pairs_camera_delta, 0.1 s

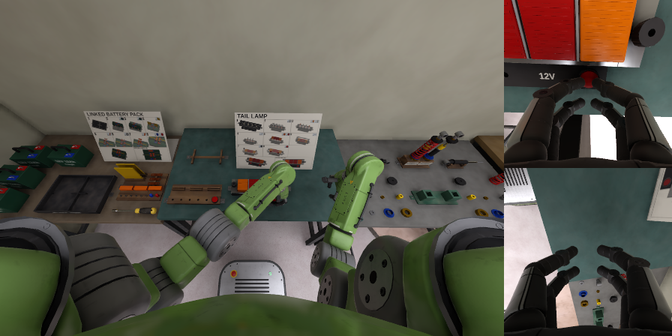R 363 100 762, 7 42 90, 5 -91 42, 28, tips 18 -22 146, 18 21 146, -18 22 147, -18 -22 146. L 107 157 830, 0 55 84, 100 0 0, 9, tips 18 13 146, 18 -12 146, -18 -12 146, -18 12 146. Base. Head 0 57. Camera 819, 0 -54 -84

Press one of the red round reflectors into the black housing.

R: position x=+0 y=+0 z=+0 grip=+1 thumb thumb_x=+0 thumb_y=+0 thumb_z=+0 index index_x=+0 index_y=+0 index_z=+0 middle middle_x=+0 middle_y=-1 middle_z=+0 ring ring_x=+0 ring_y=+0 ring_z=+0 | L: position x=-1 y=+5 z=+7 rotation rx=-0.1 ry=-0.1 rz=+0.0 grip=-9 thumb thumb_x=+0 thumb_y=-10 thumb_z=-4 index index_x=+0 index_y=+13 index_z=-6 middle middle_x=+0 middle_y=+14 middle_z=-6 ring ring_x=+0 ring_y=-14 ring_z=-6 | base forward=+0 left=+0 turn_left=+0.0 | head pan=+0.1 tilt=-0.1
